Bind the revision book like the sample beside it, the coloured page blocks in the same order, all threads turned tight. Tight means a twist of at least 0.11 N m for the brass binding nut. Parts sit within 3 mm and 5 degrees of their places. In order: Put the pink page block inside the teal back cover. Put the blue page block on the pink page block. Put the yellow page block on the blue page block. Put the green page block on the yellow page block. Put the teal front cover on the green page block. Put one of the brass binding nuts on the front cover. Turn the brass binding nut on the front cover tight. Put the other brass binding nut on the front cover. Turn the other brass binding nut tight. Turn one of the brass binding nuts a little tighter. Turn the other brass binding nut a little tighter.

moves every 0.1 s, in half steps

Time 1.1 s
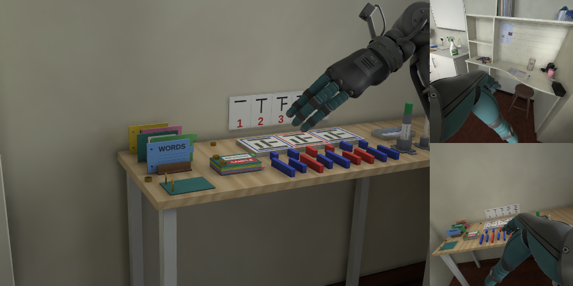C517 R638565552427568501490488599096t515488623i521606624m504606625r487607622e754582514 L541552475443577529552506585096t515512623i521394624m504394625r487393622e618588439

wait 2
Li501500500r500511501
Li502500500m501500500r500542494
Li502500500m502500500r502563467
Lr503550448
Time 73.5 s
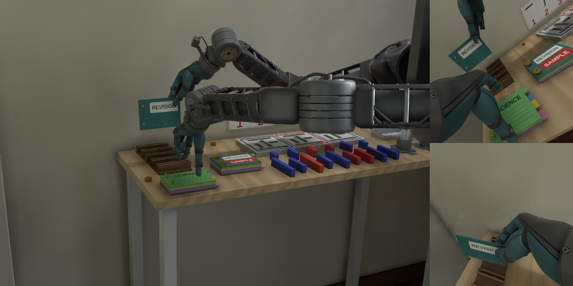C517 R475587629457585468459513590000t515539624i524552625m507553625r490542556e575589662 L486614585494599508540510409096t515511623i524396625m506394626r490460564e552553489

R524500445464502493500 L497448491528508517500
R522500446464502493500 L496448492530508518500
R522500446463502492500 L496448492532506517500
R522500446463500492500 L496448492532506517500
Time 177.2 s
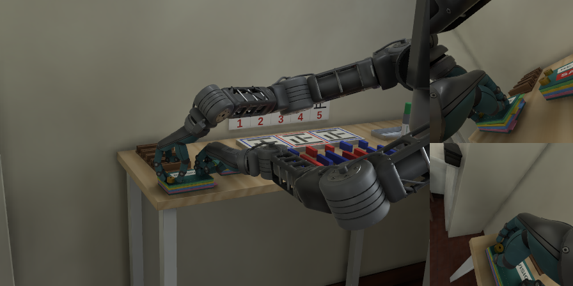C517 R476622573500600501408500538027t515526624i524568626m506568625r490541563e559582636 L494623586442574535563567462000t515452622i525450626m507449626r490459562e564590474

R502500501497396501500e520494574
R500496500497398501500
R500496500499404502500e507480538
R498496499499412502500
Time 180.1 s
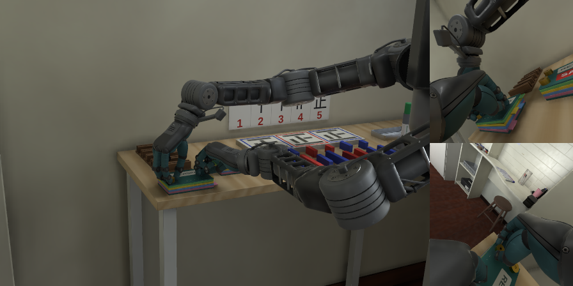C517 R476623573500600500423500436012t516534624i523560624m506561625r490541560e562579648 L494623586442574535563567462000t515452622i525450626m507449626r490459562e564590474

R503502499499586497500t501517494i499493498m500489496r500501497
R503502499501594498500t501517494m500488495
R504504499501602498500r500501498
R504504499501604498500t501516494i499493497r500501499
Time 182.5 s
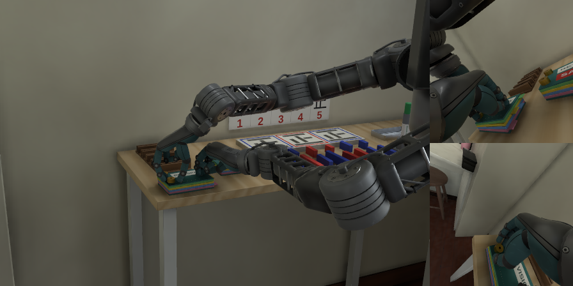C517 R476622573500600501401500513026t516527624i524567625m506567625r490541563e559581638 L495623586442574535563567462000t515452622i525450626m507449626r490459562e564590474

R502498501498398499500i500501500r500499504e518492567
R500498500497400501500
R497498501497408501500e508480534
R498498499497414501500r500500501
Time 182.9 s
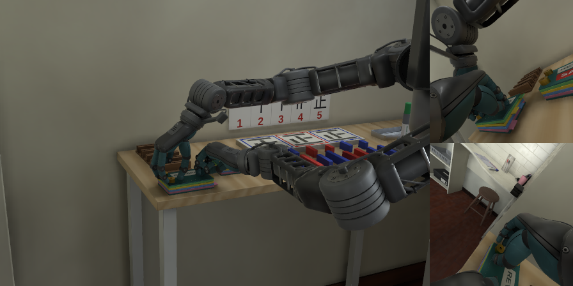C517 R477622573500600501416500445026t516527624i524568625m506567625r490540565e562579649 L495623586442574535563567462000t515452622i525450626m507449626r490459562e564590474

R497496501499416502500
R498500499500418500500
R500500500500418500500
R501502498500416500500
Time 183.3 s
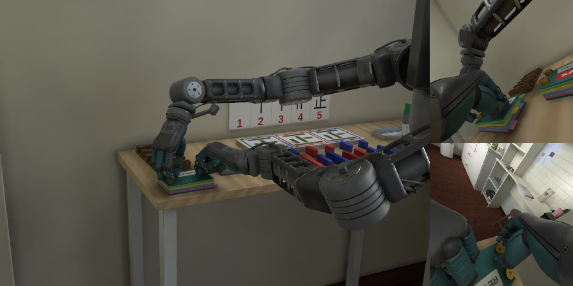C517 R476622573500600500464500407026t516527624i524568625m506567625r490540566e560577644 L495623586442574535563567462000t515452622i525450626m507449626r490459562e564590474

R501506498501414503500
R501506498499434502500
R503502499500470500500
hold
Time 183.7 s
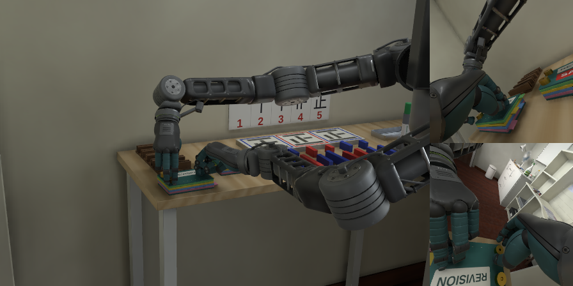C517 R476623573500600500501500400026t516527624i524568625m506567625r490540566e555574630 L495623586442574535563567462000t515452622i525450626m507449626r490459562e564590474

R501502503502500501500
hold
Ri500499500
R501502498500502500500t499503500i500496500m500496500
R503502497500506500500i500496500
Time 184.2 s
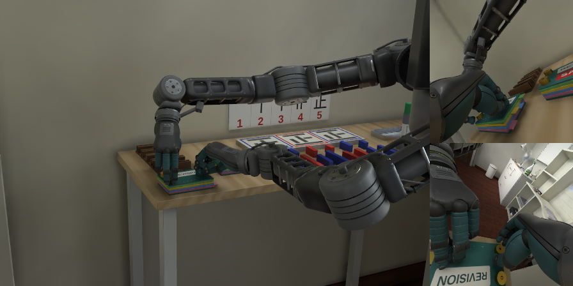C517 R476623573500600500500500400024t516527624i524567625m506566625r490540566e555574630 L495623586442574535563567462000t515452622i525450626m507449626r490459562e564590474

R503502497500508500500i500496500m500496500
R502502501500510500500t500503500i500495500m500496500
R500500500500510500500t500499500i499500500m500501500
R502500501500510500500t501505499i499499499m500499499r500500499
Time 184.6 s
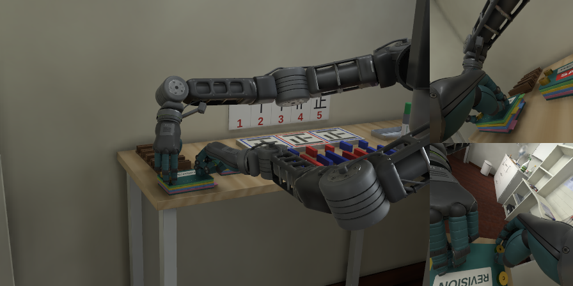C517 R476623573500600500494500400017t515529624i524562625m506562625r490540566e556575633 L495623586442574535563567462000t515452622i525450626m507449626r490459562e564590474

R503500499500528500500t501514496i499494498m500494498r500500497
R502500501498560499500t502522493i499489497m500489496e521514566
R502500501498580499500r500500497
R503502499498584499500t503520493i499491497r500500497
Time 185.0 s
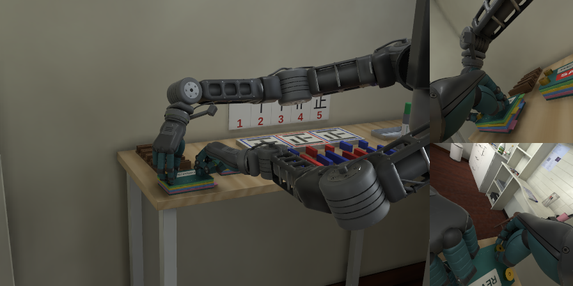C517 R476623573500600501464500407012t514533623i523560625m506559624r490540563e560577644 L495623586442574535563567462000t515452622i525450626m507449626r490459562e564590474

R503502497499582497500i498490497e519508538
R503502499499584497500r500500497
R503502499499586497500
R504502499499588497500t503518494r500501497
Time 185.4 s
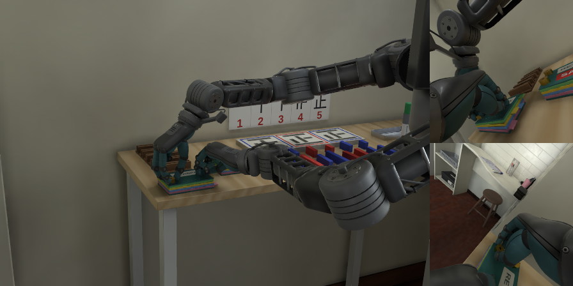C517 R476623573500600500412500453011t514533623i523560625m506560624r490541559e562578649 L494623586442574535563567462000t515452622i525450626m507449626r490459562e564590474

R504504499501596498500
R503504499501604498500t503516494i499491496r500501498
R503504499501608498500t503515495m499493497r500501498
R503504499501610498500i499492497
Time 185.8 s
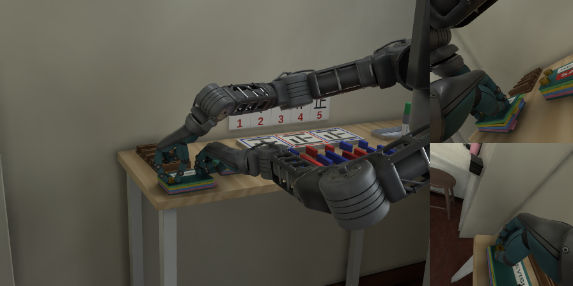C517 R476623573500600499403500525011t515534623i524560625m506560624r490542557e559580638 L494623586442574535563567462000t515452622i525450626m507449626r490459562e564590474

R503504499501610498500t503516494i498491497r500501499e477492394
R504504501501608496500t503518494i498490497m500492497
R504504501501600496500
R504504501501588496500t502518493e496468389
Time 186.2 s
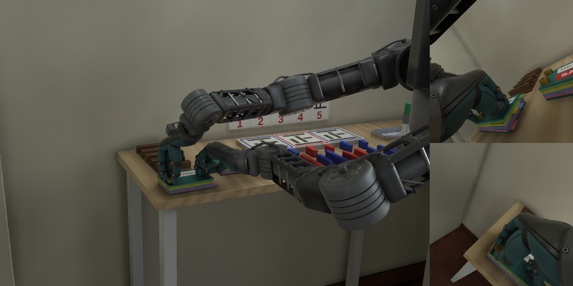C517 R476623573499600499449500586011t516534623i524559625m505559624r490543556e555578615 L494623586442574535563567462000t515452622i525450626m507449626r490459562e564590474

R504504501501570498500m500493497e498458409
R504504501501538498500t501517494i498491497m500494498
Rt500516495
Rt500515495
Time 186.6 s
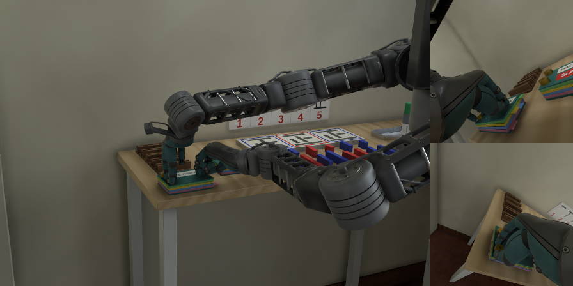C517 R476623573500600500479500598011t517534623i524559625m506559624r490543556e555572603 L494623586442574535563567462000t515452622i525450626m507449626r490459562e564590474

Rt500515495i498492497m500495498
R504504499500498500500t500509497i499495498m500497499
R504502499500494500500t500502500i500499500m500499500
R504500501500492500500t500498500i500502500m500502500e496498520
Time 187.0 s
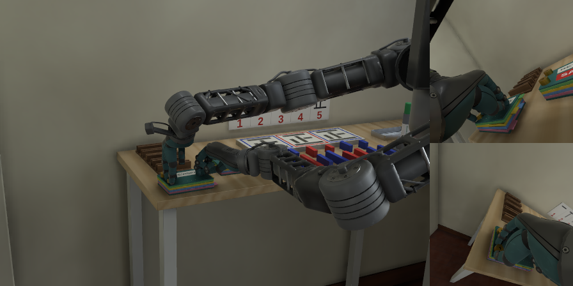C517 R476622573499600500477500597012t517533624i524560625m506559624r490543556e555572603 L494623586442574535563567462000t515452622i525450626m507449626r490459562e564590474

R504500501501490498500t500496500i500503500m500504500e497492522
R502500501501476498500t499495500i500506500m500507500r500499502
R503498499500446500500t499495500i500506500m500507501r500499505
R502500501500418500500r500499505e501516608
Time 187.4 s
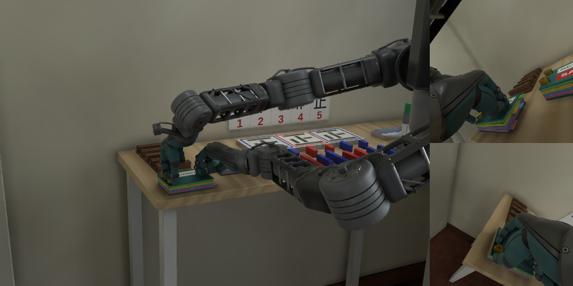C517 R476622573500600500456500590023t516527624i524566625m506565624r490542558e554573613 L494623586442574535563567462000t516452622i525450626m507449626r490459562e564590474

R504500501500402500500r500499506
R503500499500394500500m501501500r500499505
R503500499500392500500r500499504
R500498500497394501500
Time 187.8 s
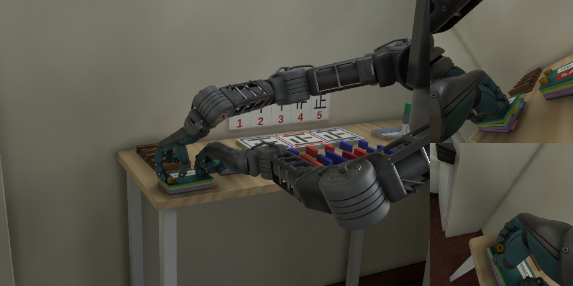C517 R476622573500600501406500535027t516526624i524568625m506568625r490541565e557575636 L494623586442574535563567462000t515452622i525450626m507449626r490459562e564590474

R500498500497396501500
R500498500497398501500r500500501
R500498500497404501500e512492540
R498498499499412502500
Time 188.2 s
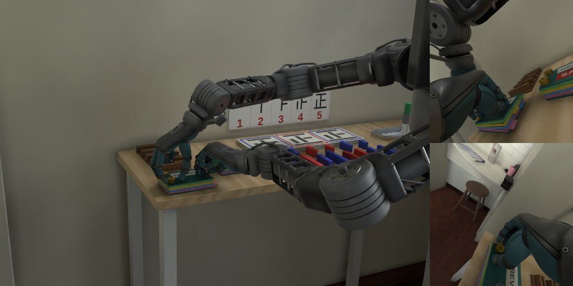C517 R477623573500600501408501461027t516526624i524568625m507568625r490540566e561575649 L494623586442574535563568462000t515452622i525450626m507449626r490459562e564590474

R496496499499418502500
R496498499497420501500
R498500499500420500500
R500502500500418500500
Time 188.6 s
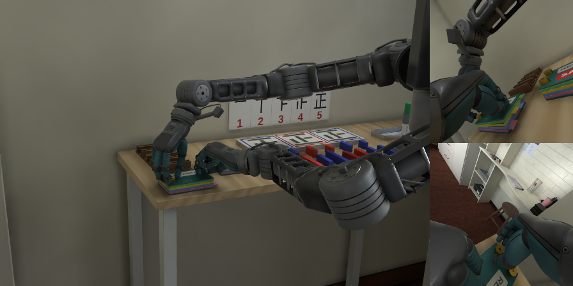C517 R476622573500600500447500415027t516526624i524568625m507568625r490540566e560575646 L494623586442574535563567462000t515452622i525450626m507449626r490459562e564590474

R501504498499414502500
R501506498501422503500
R503502497501454503500
R503502499500484500500
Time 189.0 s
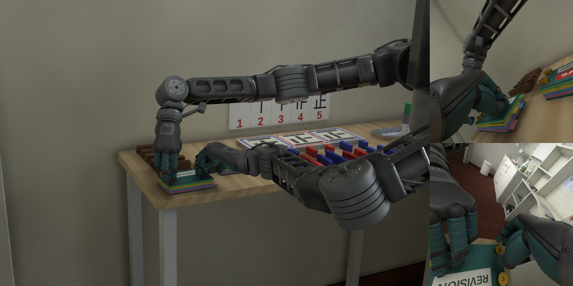C517 R476623572500600500496500400027t516526624i524568625m507568625r490540566e555574633 L494623586442574535563567462000t516452622i525450626m507449626r490459562e564590474

hold
hold
R500500500502504501500t499503500i500496500m500496500
R502500501500508500500
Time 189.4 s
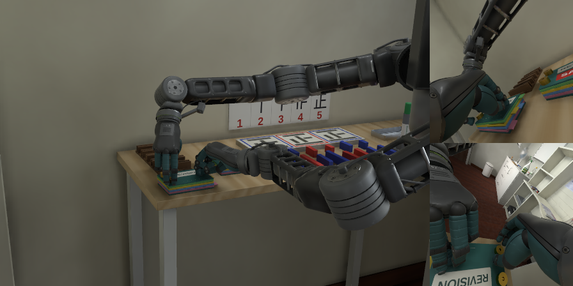C517 R476623573500600500496500400026t516526624i524567625m507567625r490540566e555573632 L494623586442574535563567462000t515452622i525450626m507449626r490459562e564590474

R502500501500510500500t499503500i500496500m500496500
R502500501500510500500t500503500i500496500m500496500
R502502501500510500500i500496500m500496500
R502502501500514500500t500503500
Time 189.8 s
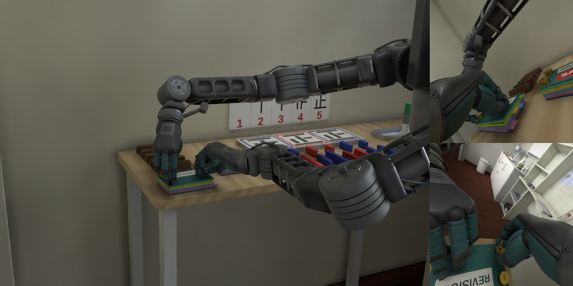C517 R476623573500600500488500401017t515530624i524562625m507561625r490540566e556574635 L494623586442574535563567462000t515452622i525450626m507449626r490459562e564590474

R502502501500540500500t500499500i500501500m499500500e513502546
R502500501500570500500t501508498i499497499m500497498r500500499
R504500501498580499500t502516495i499493498m500493497r500500497
R504502499496580499500t502520493i498490497m500490496e518506543
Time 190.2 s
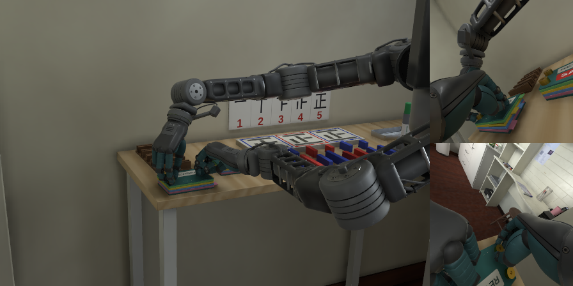C517 R476623573499600501448500415012t515533623i524560625m506561625r490540565e560575646 L494623586442574535563567462000t515452622i525450626m507449626r490459562e564590474

R503500499499580497500m499490496r500500497
R503502499499580497500t503518494i498491497m499489496r500500497
R503502499499582497500m499489495r500500497
R503502499499588497500r500500497
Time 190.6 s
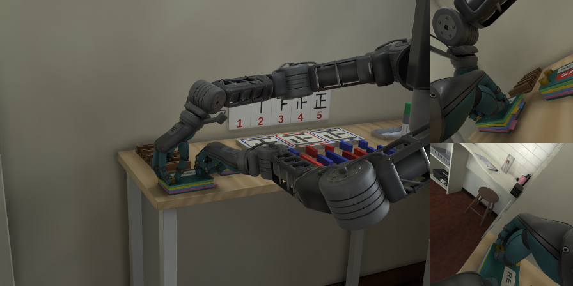C517 R476623573500600500409500459011t515534623i523559625m506560625r490540561e561575649 L494623586442574535563567462000t515452622i525450626m507449626r490459562e564590474

R503504499501596498500t502516495m500490496r500501497
R503504499501602498500t502515495i499492497m500491496
R503504499501604498500t502514495r500501498
R503504499501604498500t502513496i499493498m500492497r500501498e477498409
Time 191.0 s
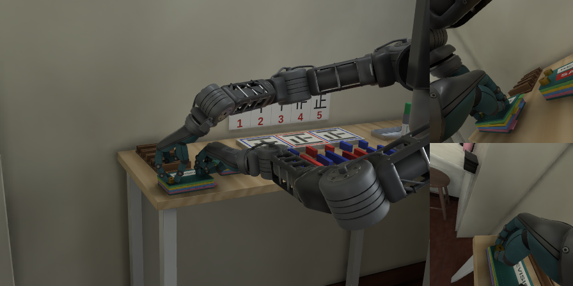C517 R476623573499600500405500530010t515534623i524559625m506559625r490541558e557577638 L494623586442574535563567462000t515452622i525450626m507449626r490459562e564590474

R504504501501604498500t501512496m500493497
R504504501501602498500i498494498r500501499
R504504501499596496500t501512496m500494497
R504504501499580496500t501511497i499495498
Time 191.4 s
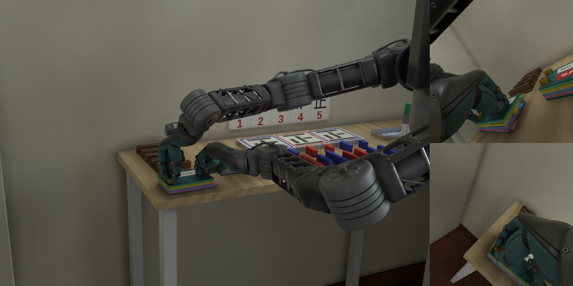C517 R476623573499600499450500587011t515533623i523559625m506559624r490543556e554575615 L494623586442574535563567462000t515452622i525450626m507449626r490459562e564590474

R504504499501546498500
Rt501512496i499494498m500494498
hold
hold
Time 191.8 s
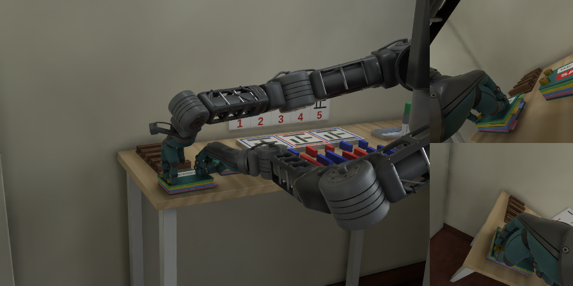C517 R476622573500600500469500595011t515533624i524559625m506559625r490543556e554573607 L494623586442574535563567462000t515452622i525450626m507449626r490459562e564590474

R504502501500496500500t501509498i499496499m500496499
R504500501500492500500t500502500i500499500m500499500
R504500501501490498500t500498500i500501500m500501500
R504500501501484498500t500497500i500503500m500504500
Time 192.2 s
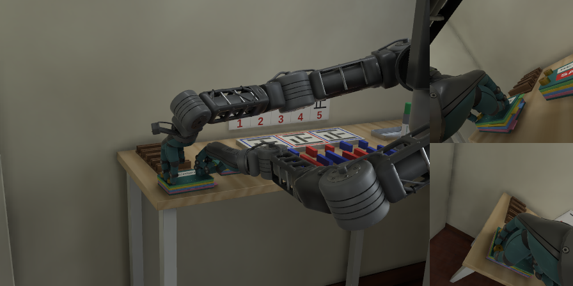C517 R476622573500600500465500594013t516532624i524560625m506560625r490543556e554574609 L494623586442574535563567462000t515452622i525450626m507449626r490459562e564590474

R503500499500450500500t499495500i500506500m500507500r500500501e498506565
R503500499499416502500t499495500i499507500m500507500r500498505
R503500503500398500500r500499505
R502500501500394500500i500502500r500499505e515504610
